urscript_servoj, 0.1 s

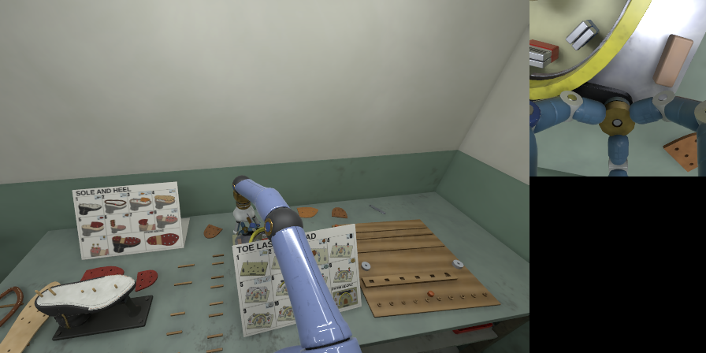R joints -3 70 21 43 -21 70 -59, 691 116 76, 0 0 -100, 23 97 0, 23, tips 0 -20 132, 17 10 132, -17 10 131. Torso joints 583. Base. Camera 29 137 806, 82 -14 -56, -16 -99 0
servoj([-0.0485, 1.2221, 0.3752, 0.7439, -0.3691, 1.2243, -1.0231])
rq_move(213)
set_thumb([0.000, -0.020, 0.132])
set_index([0.017, 0.010, 0.132])
set_middle([-0.017, 0.010, 0.131])
set_torso([0.583])
set_base([0.000, 0.000, 0.0000])

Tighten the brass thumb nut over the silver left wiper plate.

servoj([-0.0735, 1.2008, 0.2902, 0.7641, -0.2833, 1.2044, -0.5372])
rq_move(240)
set_thumb([0.000, -0.007, 0.123])
set_index([-0.002, -0.001, 0.116])
set_middle([0.000, -0.001, 0.117])
set_base([0.000, 0.000, -0.0002])
